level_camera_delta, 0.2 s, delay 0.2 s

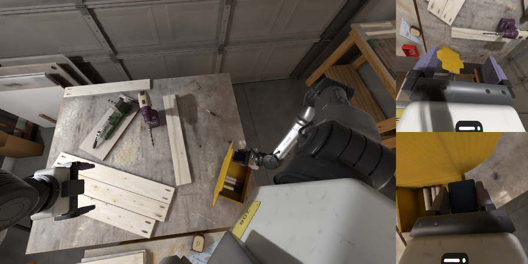R 225 825 177, -69 68 25, 34 0 94, 53. L -296 428 12, 9 99 13, -18 -11 98, 94. Base. Head -52 69. Camera 1819, 0 93 36, 100 0 0

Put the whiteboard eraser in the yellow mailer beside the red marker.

R463509454501500502495 L500500500
